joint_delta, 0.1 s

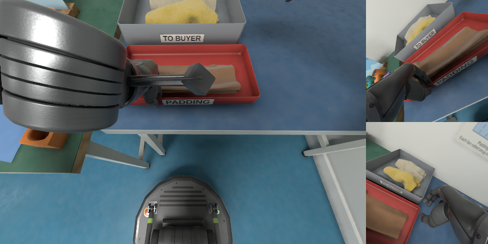R joints 140 51 -78 104 -89 88 -120, 558 -182 973, 0 21 -98, 100 1 0, 26, tips 15 26 124, 24 68 125, 6 67 125, -10 40 66, -21 39 60. L joints 141 32 -94 137 79 -90 105, 435 69 809, 0 0 -100, -100 0 0, 0, tips 15 -39 124, 24 -53 125, 7 -53 125, -10 -43 56, -22 -42 51. Torso joints 65. Base. Head 0 45. Camera 258 -1 1083, 39 0 -92, 0 -100 0

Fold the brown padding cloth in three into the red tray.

R500500500500500500500499t500499500i500500500m500501500r500500500l501500499 L505513507520510495505500t501488496i498508497m499507497r500500500l500500500 B500500500
